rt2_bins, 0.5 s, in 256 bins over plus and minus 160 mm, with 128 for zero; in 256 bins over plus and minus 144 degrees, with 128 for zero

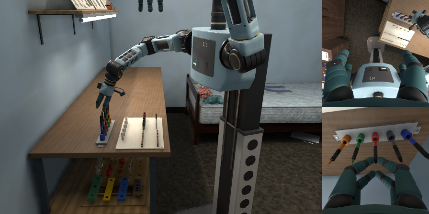R 517 -324 141, 35 -14 -92, 37 93 0, 3, tips 18 -9 131, 19 11 131, -19 6 130, -19 -6 130. L 348 17 620, 0 0 -100, 0 -100 0, 112, tips 19 66 131, 19 -66 131, -19 -66 131, -19 66 131. Base. Camera 634 983 614, -30 -89 -35, -95 32 0

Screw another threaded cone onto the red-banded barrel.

0 129 130 128 128 128 137 248 128 123 129 128 135 131 128 132 129 128 124 129 128 128 128 128 128 128 0 128 128 128 128 128 128 128 128 128 128 128 128 128 128 128
